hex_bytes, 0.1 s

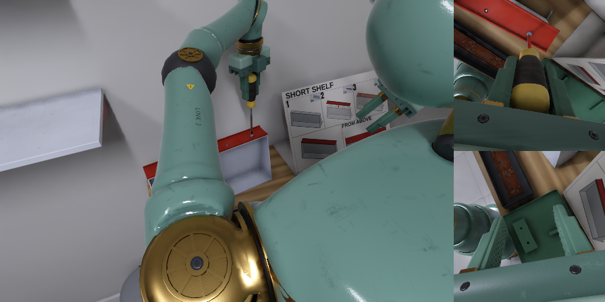R 342 428 580, -67 75 -3, -5 -1 100, 54. L 42 379 681, 1 100 -1, 75 0 66, 29. Base. Camera 1568, -5 66 75, 100 7 0

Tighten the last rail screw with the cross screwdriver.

80080080080080080082F801801805800800800FFC800800800
